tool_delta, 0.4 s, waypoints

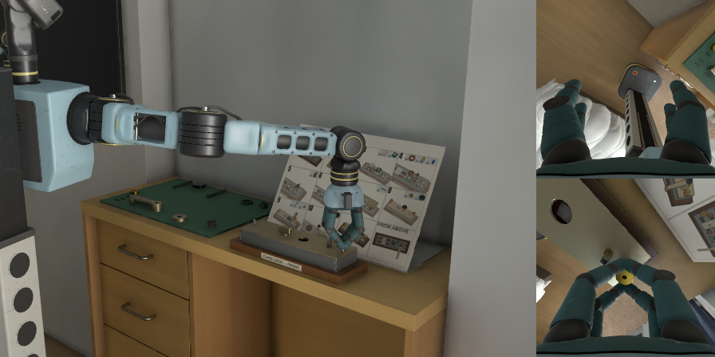R 166 533 1376, 1 100 0, 100 -1 8, 0, tips 19 -4 130, 19 3 130, -19 2 130, -19 -4 130. L -718 356 1911, 0 100 0, 100 0 -8, 112, tips 19 66 131, 19 -66 131, -19 -66 131, -19 66 131. Base. Camera 613, 0 27 96, 100 0 0

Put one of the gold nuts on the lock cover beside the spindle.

R500500504t499505498i500491495m500492496r500510495 L501499500500499501500 B500500500
